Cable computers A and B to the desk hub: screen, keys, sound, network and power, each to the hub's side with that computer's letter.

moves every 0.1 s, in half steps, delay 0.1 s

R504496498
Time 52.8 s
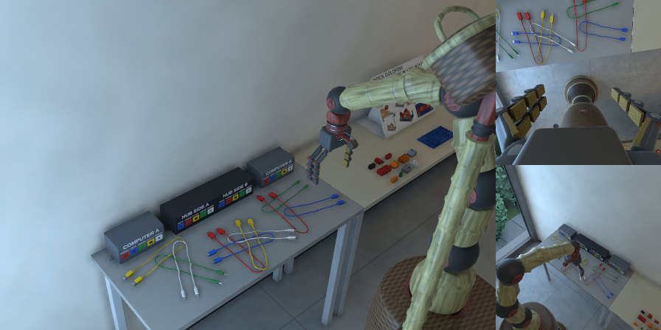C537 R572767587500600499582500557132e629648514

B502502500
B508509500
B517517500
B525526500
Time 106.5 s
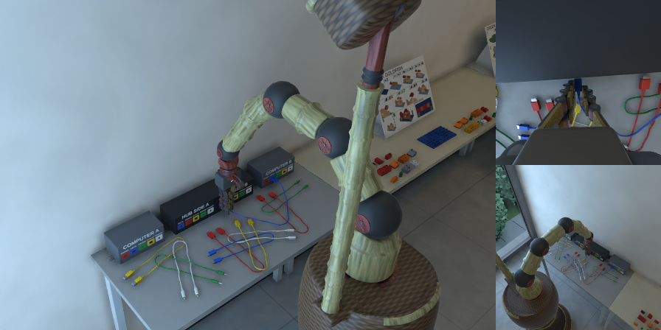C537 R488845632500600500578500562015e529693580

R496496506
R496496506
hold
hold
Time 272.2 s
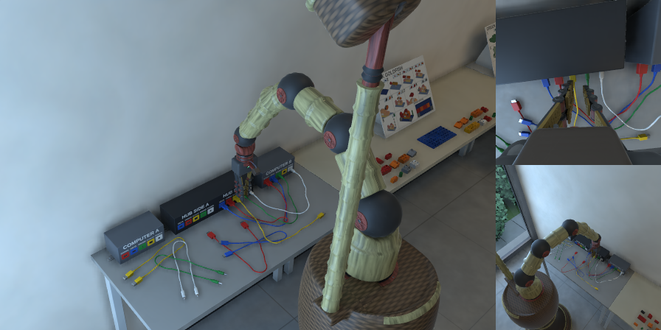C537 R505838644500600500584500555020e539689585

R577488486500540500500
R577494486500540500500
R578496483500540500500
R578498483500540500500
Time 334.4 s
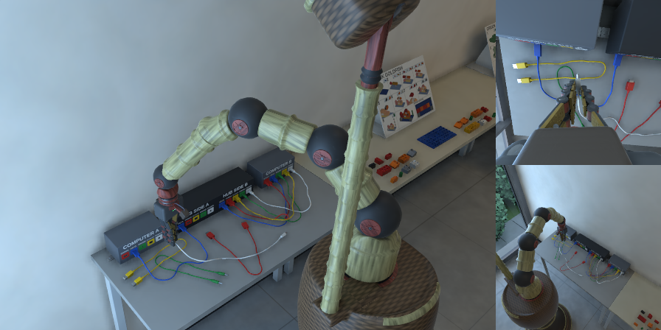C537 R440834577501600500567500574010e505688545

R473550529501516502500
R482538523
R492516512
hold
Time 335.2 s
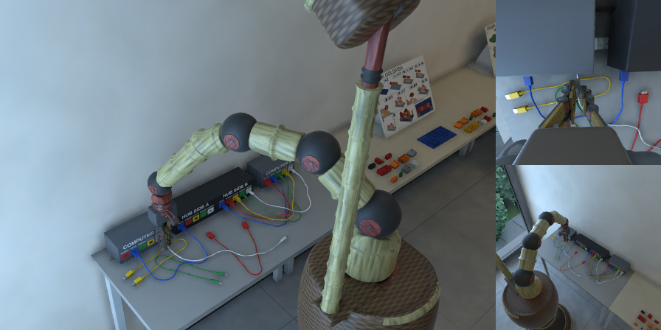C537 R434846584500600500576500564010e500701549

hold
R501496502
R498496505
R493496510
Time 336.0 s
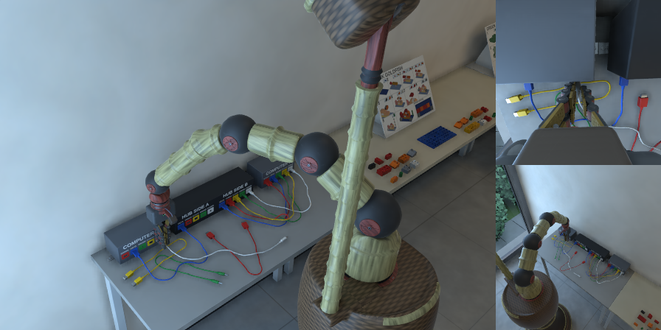C537 R432846586501600500576500565010e499703550

R479492527
R479492527
R486492519
R494494511
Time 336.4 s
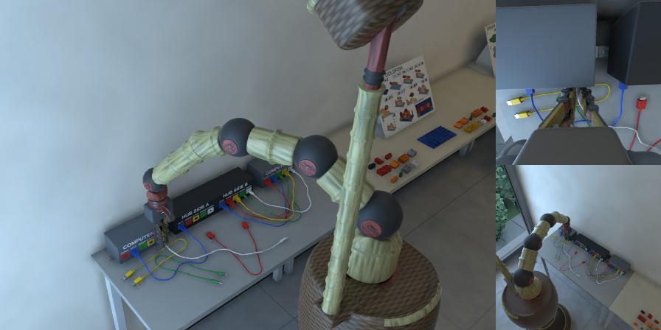C537 R431846587502600498576499565010e498707552

R499494503
R502496499504502505500
R505494498
R505494498
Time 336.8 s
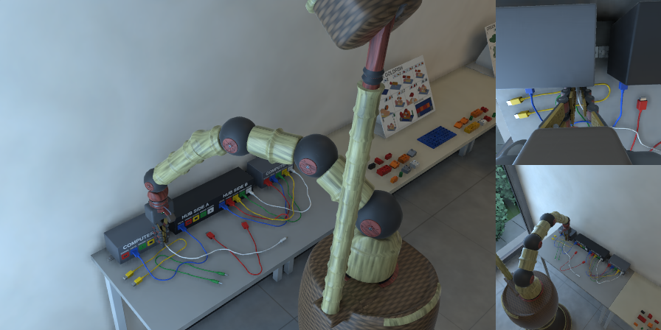C537 R431846587501600499576500565010e499705551

hold
hold
hold
R504494498501502502510
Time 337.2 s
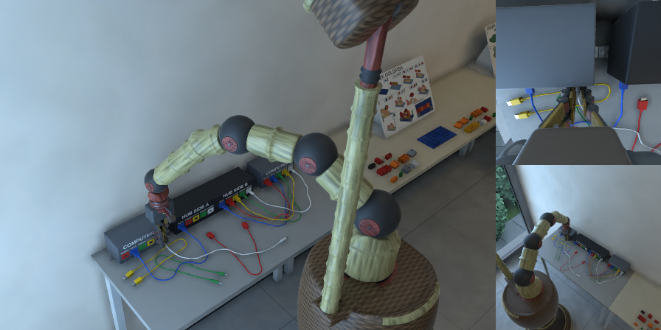C537 R431846587500600500576500565010e499704551

R505494498501502502507
hold
R505494498500500500500
hold
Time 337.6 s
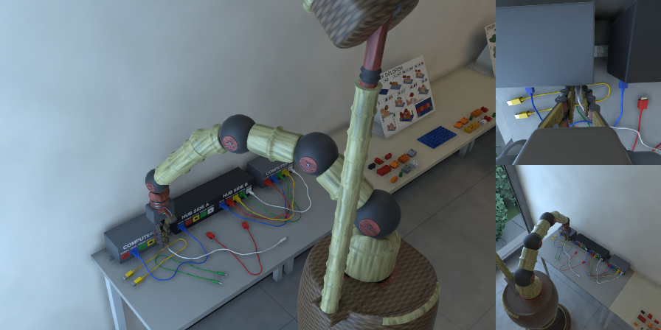C537 R431846587500600500577500564017e500703551

hold
R503494501
R507476501500502500500
R516458502500508500500
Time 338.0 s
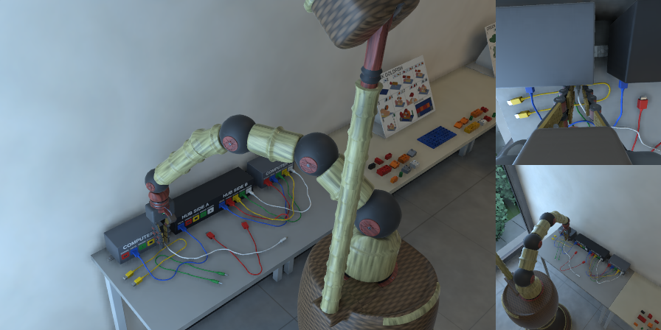C537 R431846587500600500577500564017e499704551

R538448503500518500500
R563452505500530500510
R582466508500536500500
R593482507500538500500
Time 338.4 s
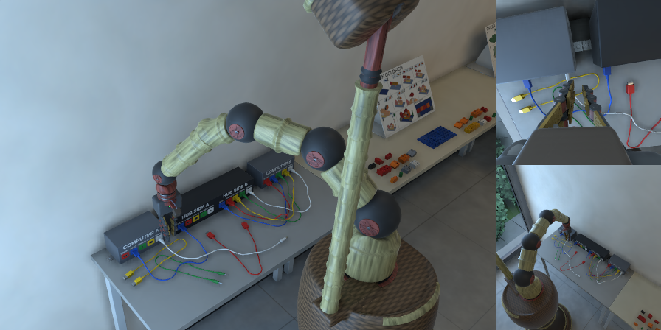C537 R440837588500600500585500552017e504694551

R597494508500540500500
R597496508500540500500
R597496508499540498500
R596496506499538498500
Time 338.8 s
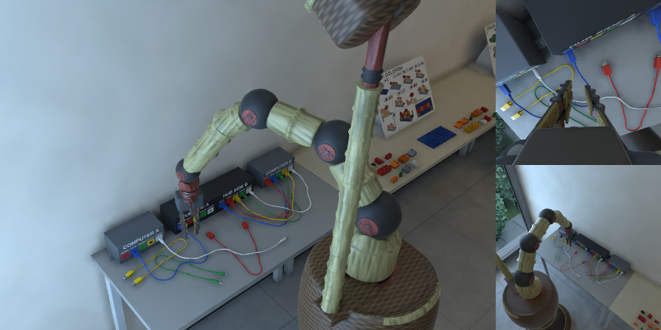C537 R458836590499600500596501527027e513684553

R597496508499538498500
R599498507500538500500
R599498507500540500500
R599498507499540498500
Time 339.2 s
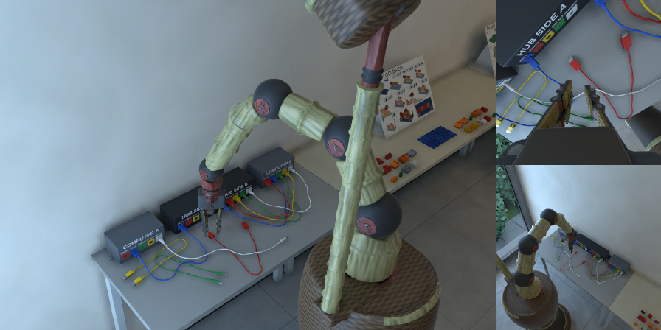C537 R478836591499600500600501500027e522678555

R597496508499538498500
R597496508500538500500
R596498506500538500500
R597498508499540498500
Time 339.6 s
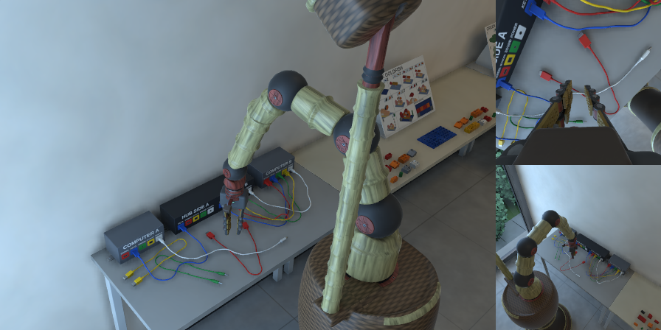C537 R497836593499600500596501473027e531673558

R599498507499540498500
R597498508500538500500
R599500507500538500500
R597504508501538497500
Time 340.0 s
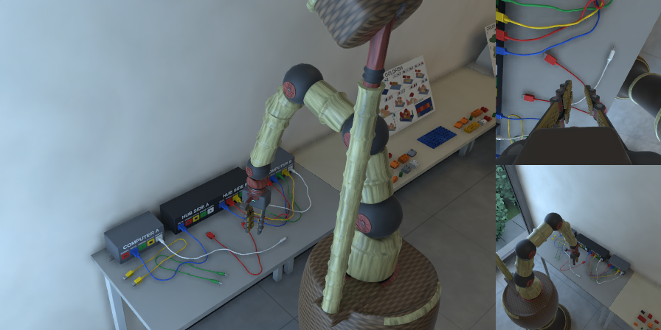C537 R516836594499600500586501448027e541670562

R590510506501538497500
R581518506499534498500
R566518506500528500500
R550516504500522500500
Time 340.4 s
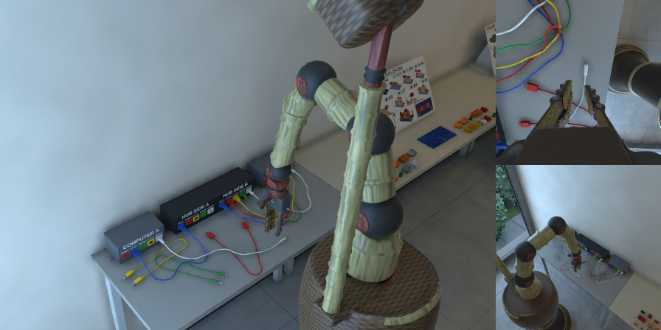C537 R533839596499600500570500428027e550670566

R530510500
hold
hold
hold
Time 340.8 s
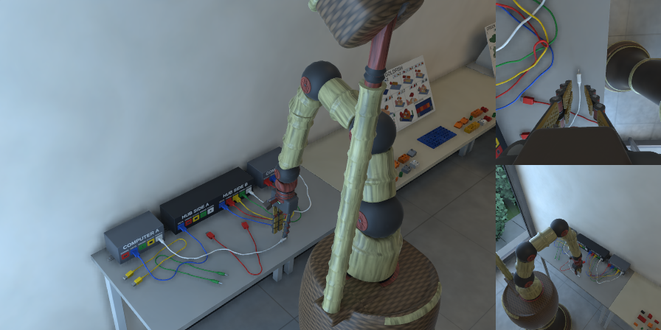C537 R538841596499600500564500423027e553671569

hold
R504512500500500500495
R507528501
R507542501
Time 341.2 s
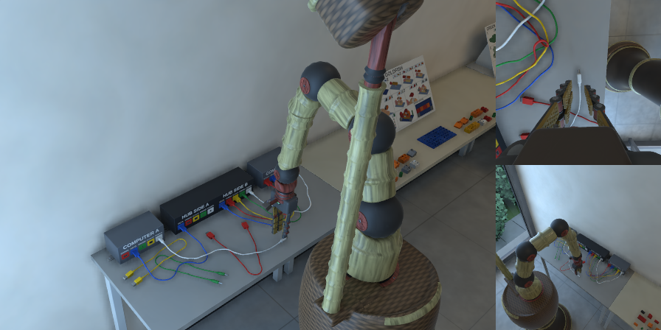C537 R538843596500600500564500423027e553672569

R503544501
R502538499
R503526497
hold
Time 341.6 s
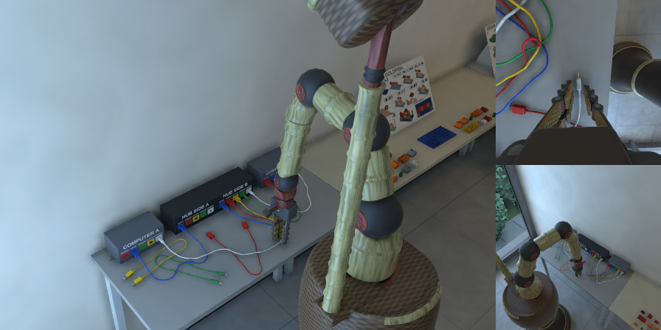C537 R539851596500600499564500423022e551680574

hold
R502498499502500499490
R502498499502500499484
R502498499500500500500
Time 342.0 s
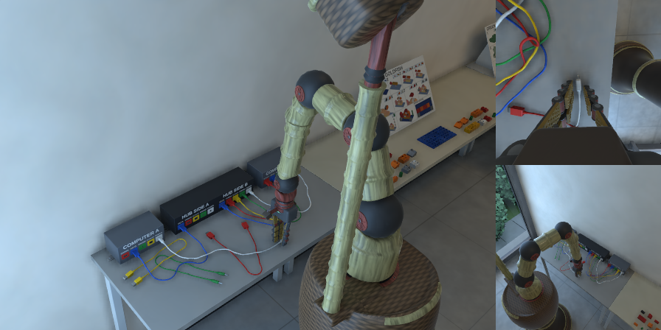C537 R539852596500600500564500423022e551681574

hold
hold
hold
hold
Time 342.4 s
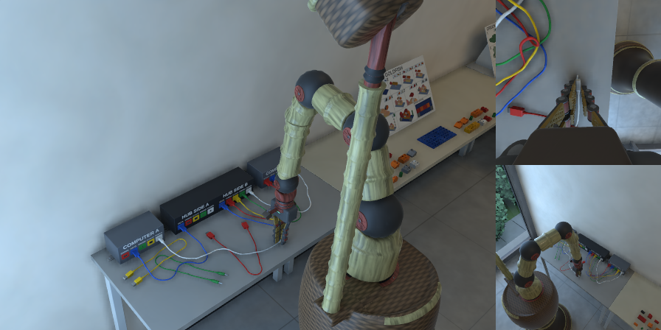C537 R539852596500600500564500423010e551681575

hold
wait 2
R496476495500498500500
R492454491500492500500
R484442483500480500500
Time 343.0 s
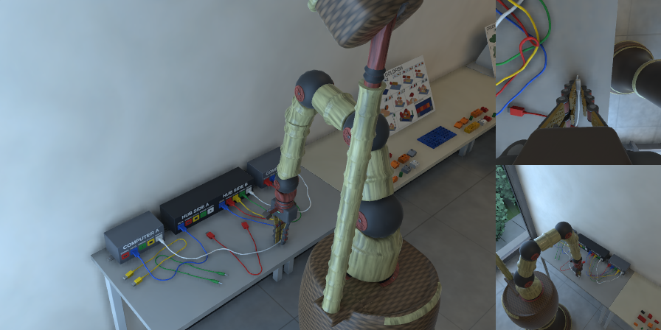C537 R539851596500600500565500424010e551680574

R481448476500468500500
R471458484500462500500
R462468497500460500500
R455480511497460499500
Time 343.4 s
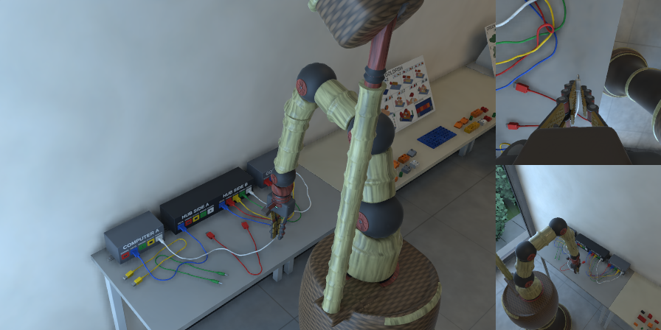C537 R534841593500600501578501437010e550671567

R450488520500460500500
R448496527500460500500
R447498528501460502500
R447498530501460502500
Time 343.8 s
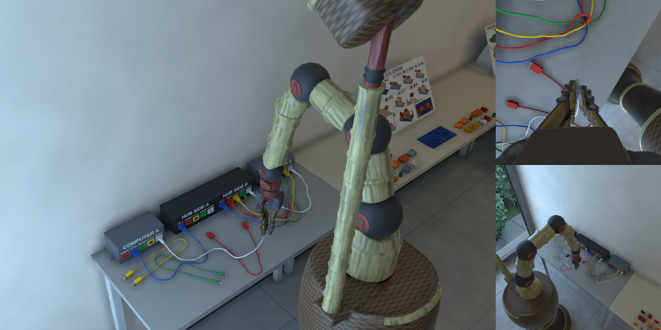C537 R524839596501600500592500461010e545671566

R446498530501460502500
R446496532500458500500
R446498530500458500500
R446498530501460502500
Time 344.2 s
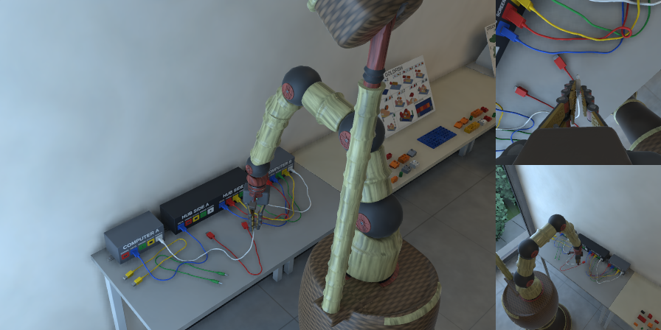C537 R513839602500600500599500489010e540675567

R447498530501460502500
R448496531501460502500
R446496530500460500500
R446498530500460500500
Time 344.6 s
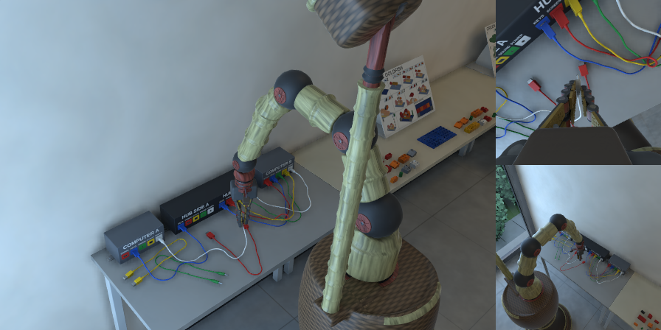C537 R502840609500600500598500517010e535678569

R446498530501460502500
R447498530501460502500
R446498532501460502500
R448506531503464501500
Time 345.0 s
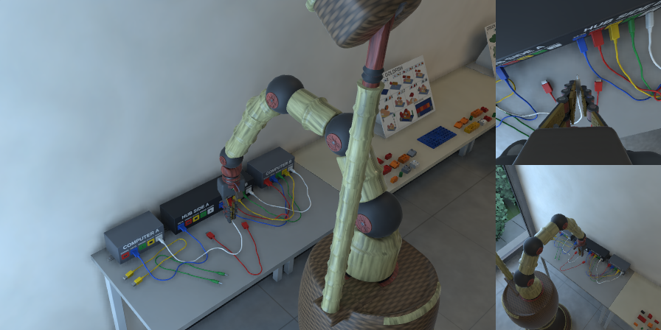C537 R490840615500600500590500544010e530683570

R450514531503468501500
R462522523500478500500
R473524518501488502500
R489518509501496502500
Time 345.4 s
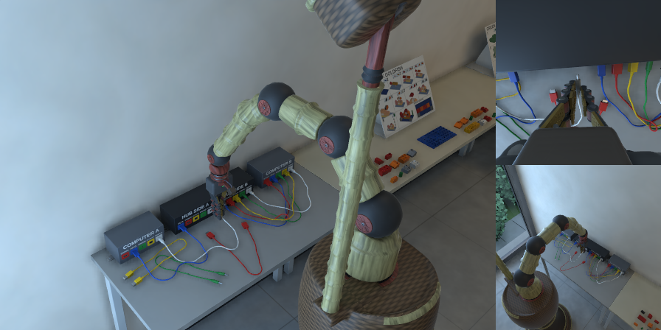C537 R480843621500600500578500563010e525691572

hold
hold
hold
hold
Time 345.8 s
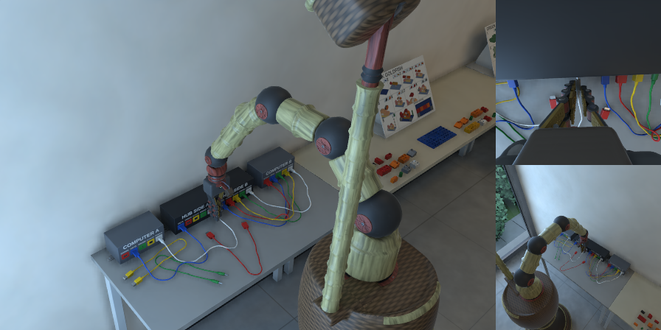C537 R478846622500600500577500564010e524694573

hold
R501496502
R498496505
R495496509
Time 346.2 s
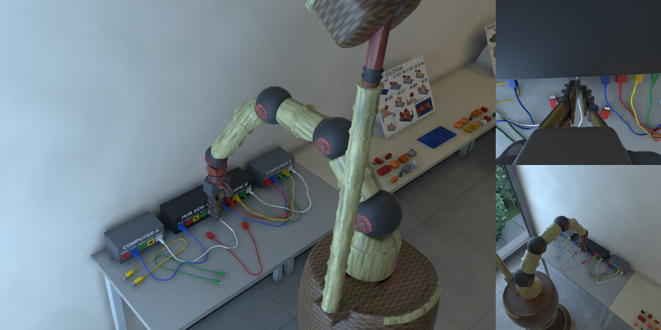C537 R478846622500600500577500564010e524694573

R492496512
R491496515
R485494520
R481490526
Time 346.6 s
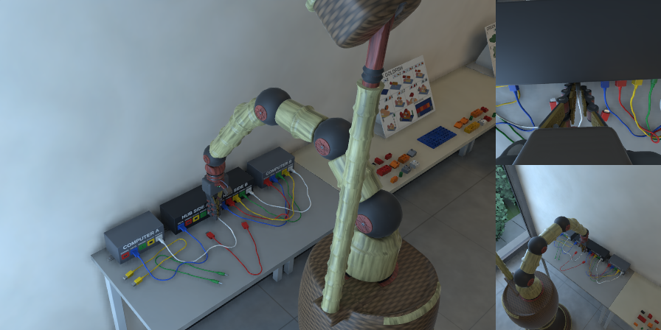C537 R477846624500600500577500564010e523696574

R484490522503500501500
R489490516
R495492509
R502494499504500505500
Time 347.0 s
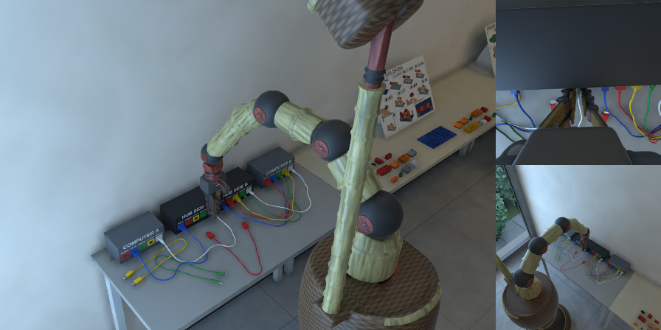C537 R476846625502600498576500565010e522698575

R505494496
R508494494
hold
hold
